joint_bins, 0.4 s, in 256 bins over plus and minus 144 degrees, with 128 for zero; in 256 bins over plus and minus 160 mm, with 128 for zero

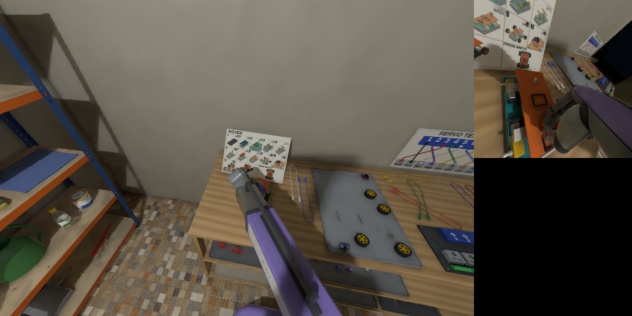R joints -28 82 103 -37 -83 94, 630 181 913, 0 1 -100, 48 -88 0, 18, tips 14 31 121, 24 64 123, 6 64 123, -8 28 65, -17 31 57. Torso joints 691. Base. Camera 40 186 1680, 75 13 -65, 17 -99 0

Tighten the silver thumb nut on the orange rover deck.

128 128 139 129 124 134 10 128 128 128 128 128 128 128 128 128 128 128 127 128 128 128 128 128 128 128
